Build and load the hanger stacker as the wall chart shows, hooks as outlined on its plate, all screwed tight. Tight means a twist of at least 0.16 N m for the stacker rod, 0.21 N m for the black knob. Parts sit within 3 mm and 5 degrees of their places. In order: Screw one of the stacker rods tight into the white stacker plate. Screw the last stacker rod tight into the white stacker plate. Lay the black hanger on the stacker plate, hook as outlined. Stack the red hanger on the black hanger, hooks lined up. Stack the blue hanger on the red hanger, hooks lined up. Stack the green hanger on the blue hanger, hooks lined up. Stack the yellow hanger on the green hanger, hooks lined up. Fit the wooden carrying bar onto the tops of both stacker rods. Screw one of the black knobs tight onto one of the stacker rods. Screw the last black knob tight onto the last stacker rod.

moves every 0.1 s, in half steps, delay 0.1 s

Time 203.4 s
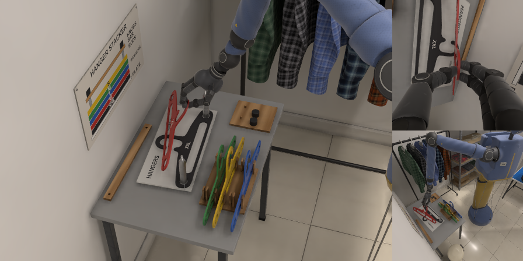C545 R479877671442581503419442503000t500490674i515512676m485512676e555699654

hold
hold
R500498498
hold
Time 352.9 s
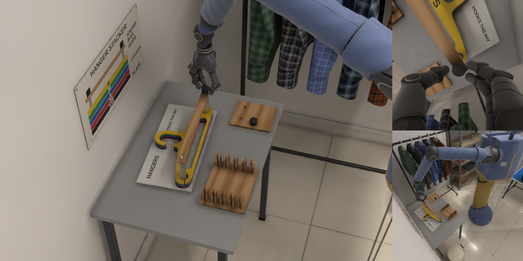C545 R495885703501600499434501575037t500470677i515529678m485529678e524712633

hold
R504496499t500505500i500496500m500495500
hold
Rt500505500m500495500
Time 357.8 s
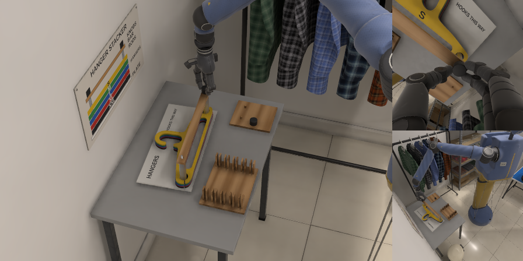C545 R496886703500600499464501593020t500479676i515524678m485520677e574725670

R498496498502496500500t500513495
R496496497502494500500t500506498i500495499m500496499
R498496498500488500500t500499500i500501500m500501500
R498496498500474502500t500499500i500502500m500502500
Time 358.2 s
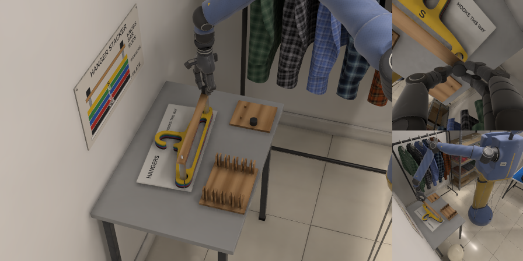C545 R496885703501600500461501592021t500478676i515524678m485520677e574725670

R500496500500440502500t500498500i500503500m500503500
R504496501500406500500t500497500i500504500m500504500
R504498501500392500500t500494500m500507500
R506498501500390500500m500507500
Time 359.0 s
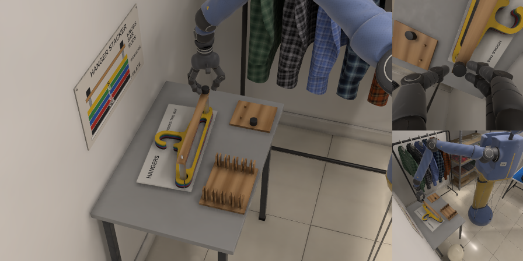C545 R496885704501600500402501483037t500470677i515529678m485529678e562715663

R498498500500388500500
R500498500498390500500
R500496500498390500500
R498496500500390502500
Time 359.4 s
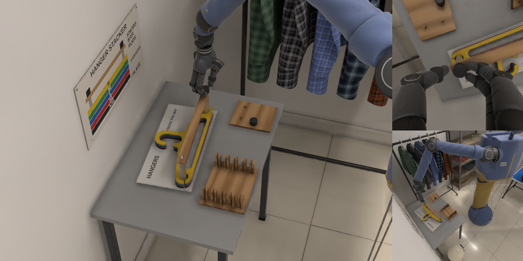C545 R496885705501600500446501416037t500470677i515529678m485529678e554712657

R498496498500390502500
R498496498500390500500
R500496498500390500500
R501498496500392500500
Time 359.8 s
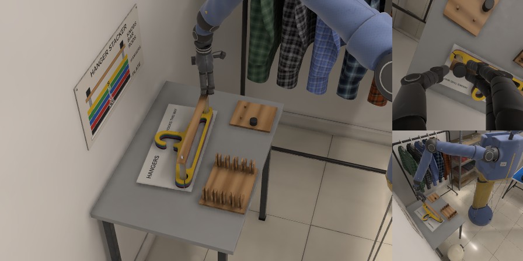C545 R495885704501600501526500403037t500470677i515529678m485529678e547710652

R501496496500394502500e472518486
R501496496500392502500
R501496496500394500500
R503496496500396500500
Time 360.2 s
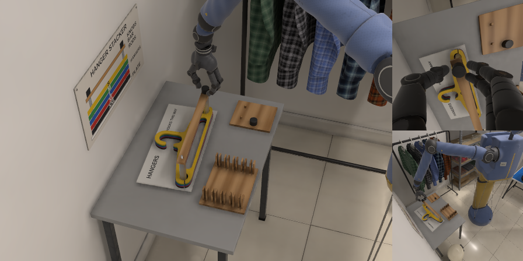C545 R494885704500600501588501452037t500470677i515529678m485529678e542709648

R503496496498396500500
R503496496498394500500
R503496496500394502500
R505496497500394502500
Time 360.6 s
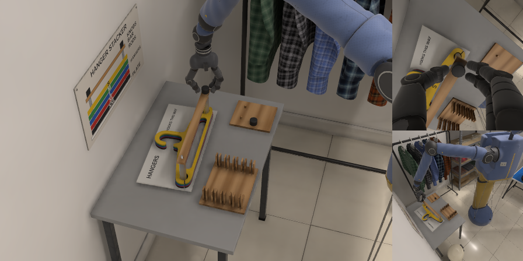C545 R494885703500600500596500528037t500470677i515529678m485529678e536709643

R507496497500394500500
R507496497500394500500
R506496499498396500500e485526494
R506496501498394500500
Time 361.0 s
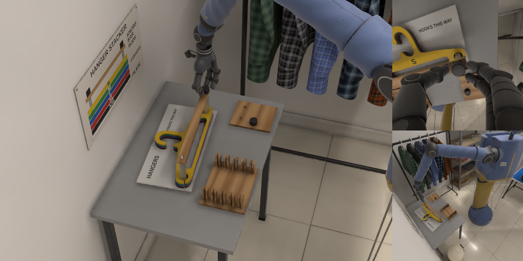C545 R495885702500600500548500588037t500470677i515529678m485529678e531709639

R504496501498394502500
R506496501500394502500
R506496499500394500500
R506496501500396500500
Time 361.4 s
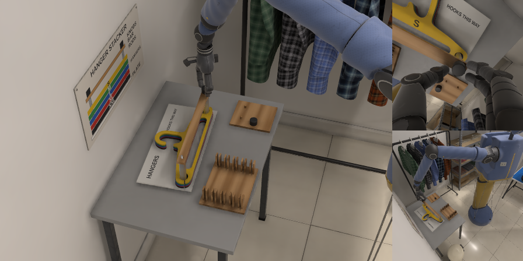C545 R495885702500600500471500596037t500470677i515529678m485529678e527711635

R504496501500426500500
R504498501500468500500
hold
hold
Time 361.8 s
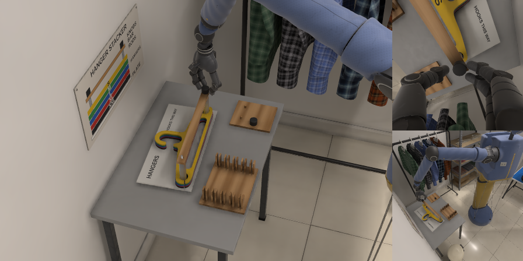C545 R496885703501600500433500574037t500470677i515529678m485529678e523713632

R502496498
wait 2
R500494498
hold
R502496498
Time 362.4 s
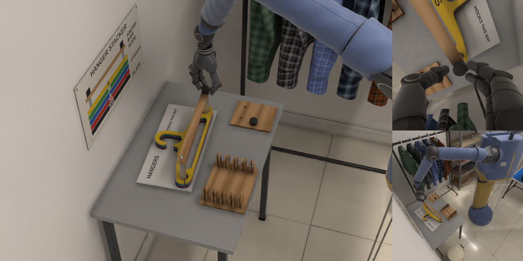C545 R496885702501600500433500575037t500470676i515529678m485529678e524712632

hold
hold
Rt500505500i500495500m500496500
hold
Rt500505500i500495500m500496500
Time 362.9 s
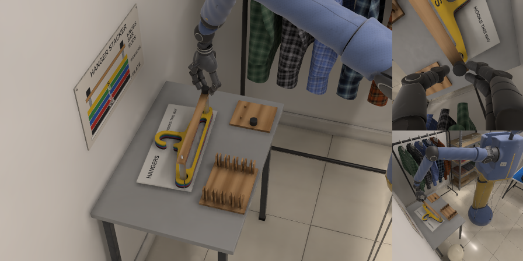C545 R496885702501600500434500575032t500472676i515527678m485527678e523712632

R502496498500502500500t500505500i500500499m500496500
R502496498500504500500t500505500i500500499m500496500
R504496499500506500500t500505500m500496500
R504498499500516502500t500502499i500498500m500499500
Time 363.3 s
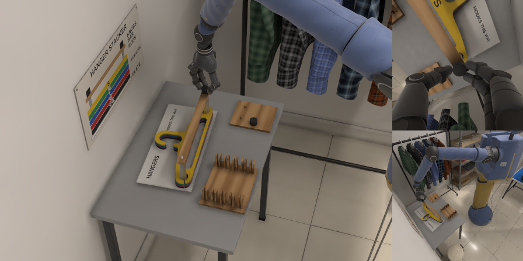C545 R495885702501600500435501576025t500478677i515526678m485523678e524712632

R502498498500532502500t500507497i500493498m500495498
R500498498500562500500t500512495i500489497m500490497
R500496498500590500500
R500496498500602500500t500510496i500491498m500492498
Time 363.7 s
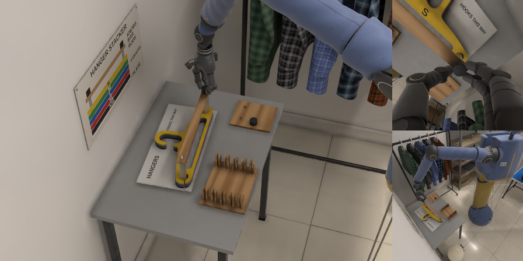C545 R495885702500600500465501594021t500479676i515525677m485522677e525712633

R500496498500604500500t500512495i500490497m500492497
R498496500500604500500t500514495i500489497m500491497
R498498500502604500500
R500496502502606500500
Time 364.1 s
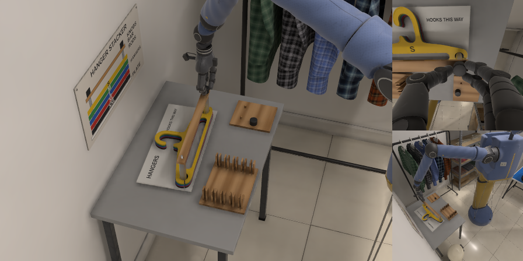C545 R495885702500600499541501591021t500479676i515524677m485521677e530710638

R500496502500604500500i500490497e528516530
R500498502500604500500
R501498504502604500500
R501498504502604500500
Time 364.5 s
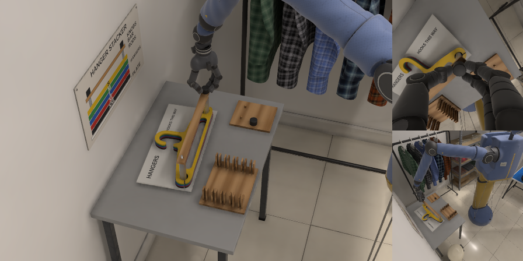C545 R494885702499600500593501536021t500479676i515524677m485521677e535709642

R503498505500606500500
R503498505500606500500
R505498505500606498500
R506498503500610498500
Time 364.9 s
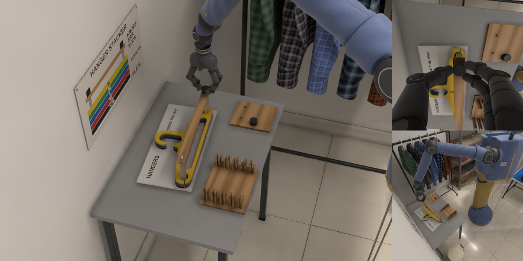C545 R494885703499600500592501460021t500479676i515524677m485521677e540709646

R508498503502612500500
R508498501502612500500e523524524
R508498501500612498500e527526524
R508498501500608498500
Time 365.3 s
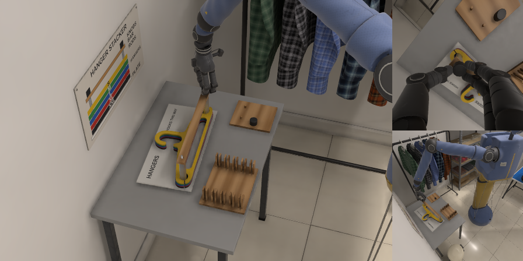C545 R494885704500600501532501405021t500479676i515524677m485521677e546709651

R508498499500608500500
R508498497500612500500
R509498495500610500500
R509498495500610498500
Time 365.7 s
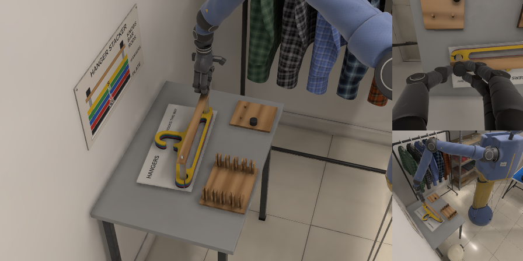C545 R495885704500600500453500412021t500479676i515524677m485521677e553711656

R507498495500610498500
R505498493500610500500
R505498493500612500500
R503498492500610500500
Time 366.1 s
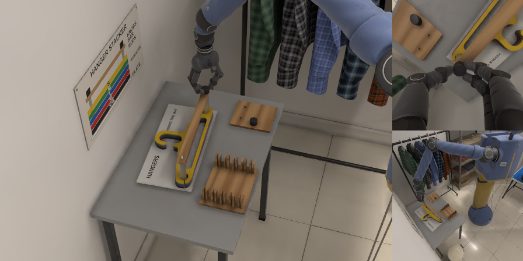C545 R496885704500600500403500474021t500480676i515525678m485522677e560713661

R501498492500610498500e525542520
R501498492500608498500e525546520
R499498494500610500500e520540515
R499496494502612500500
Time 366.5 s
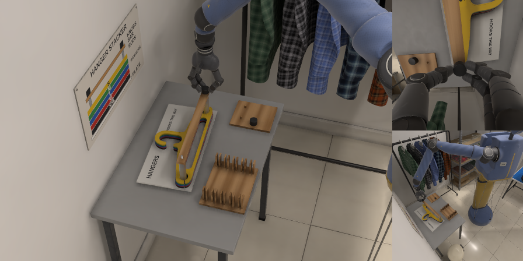C545 R496885703500600499415501553021t500480676i515525678m485521677e568719666

R497496495502606500500
R499498496500568500500
R498498498500526500500
hold
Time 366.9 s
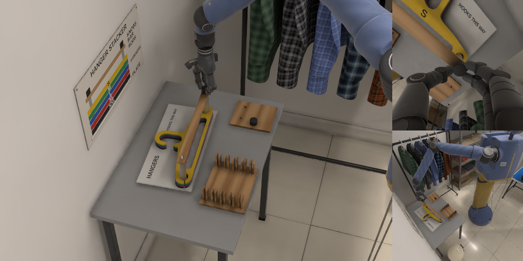C545 R496885703500600499461500592021t500480676i515525678m485521677e574724669

Rt500511495i500490497m500492497
Rt500510496i500492497m500493497
R500496498500498500500t500504499i500497499m500497499
R500496498500496500500t500499500i500501500m500501500
R500496498500488500500t500498500i500502500m500502500
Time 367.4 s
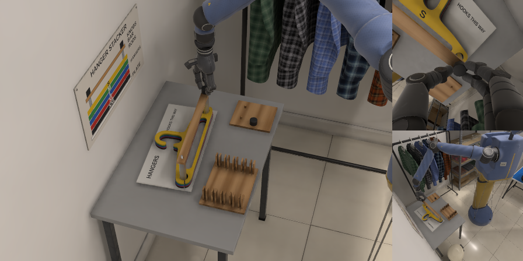C545 R496885703500600500462500592022t500479676i515525677m485521677e574724669

R500496498500476500500t500498500i500503500m500504500
R502498498500444500500t500497500i500504500m500505500
R504498499500410500500t500493500i500504501m500506501
R506498501500392500500i500501501m500503501
